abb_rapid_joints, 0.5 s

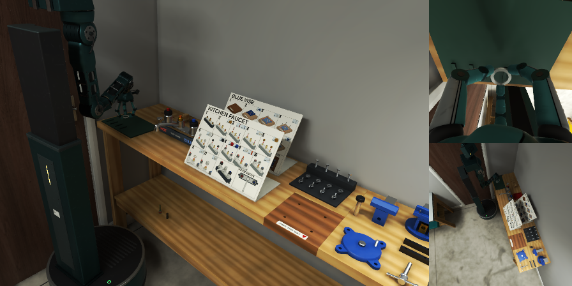R joints -9 -4 120 29 -86 138, 376 99 73, 0 1 -100, -56 -83 0, 35, tips 0 -23 152, 21 12 152, -27 15 152. Torso joints 832. Base. Camera -791 -1238 791, 76 47 -45, 55 -83 5
MoveAbsJ [-8.5,-4.5,119.7,28.6,-86.1,138.1], vmax, fine, tool0;
g_MoveTo 35.2;
Set_thumb [0.0,-22.6,151.9];
Set_index [21.1,12.2,151.7];
Set_middle [-26.7,15.4,151.9];
Set_torso [831.9];
Set_base [0.0,0.0,0.0];

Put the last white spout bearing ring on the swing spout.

MoveAbsJ [2.3,2.4,120.7,28.4,-93.5,141.5], vmax, fine, tool0;
g_MoveTo 20.0;
Set_thumb [0.0,-15.6,148.9];
Set_index [12.6,7.7,148.2];
Set_middle [-16.7,9.4,148.9];
